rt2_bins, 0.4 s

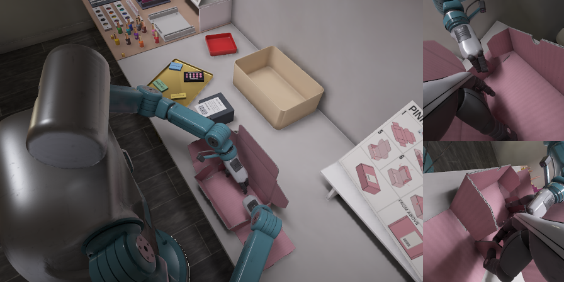R 484 -160 30, 43 -5 -90, -3 100 -7, 0, tips 17 35 106, 20 49 106, 7 46 60. L 478 -30 27, 12 2 -99, -21 98 -1, 56, tips 19 4 125, 18 -90 128, 6 -44 74. Base. Camera 135 -437 1030, 28 51 -81, 88 -48 1

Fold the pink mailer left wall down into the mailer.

0 128 128 128 128 128 128 255 128 128 128 128 128 128 128 128 128 93 123 176 112 139 173 164 127 119 115 127 137 113 128 128 128 128 128 128
